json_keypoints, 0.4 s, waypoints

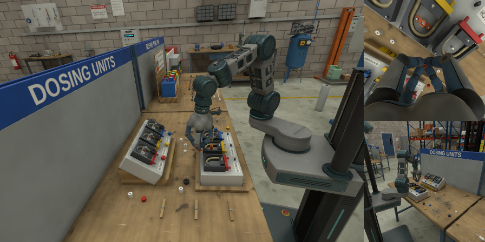R 461 157 151, 10 0 -99, -5 100 0, 9, tips 0 -13 156, 14 0 156, 0 15 157, -13 0 157. Base. Camera 318 803 612, 27 -84 -46, -96 -28 -5
{"arm": {"points": [448.3, 156.9, 270.2, 461.5, 142.8, 150.9, 460.0, 171.3, 150.7], "thumb": [0.0, -12.8, 156.5], "index": [14.4, 0.0, 156.4], "middle": [0.0, 14.8, 156.6], "ring": [-13.2, 0.0, 156.7]}, "base": [0.0, 0.0, 0.000]}

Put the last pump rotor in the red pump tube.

{"arm": {"points": [387.3, 192.0, 294.8, 394.6, 175.4, 175.7, 403.5, 193.3, 175.5], "thumb": [0.0, -6.4, 153.0], "index": [4.2, 0.0, 150.9], "middle": [0.0, 3.6, 150.9], "ring": [-2.2, 0.0, 150.5]}, "base": [0.1, 0.0, 0.000]}
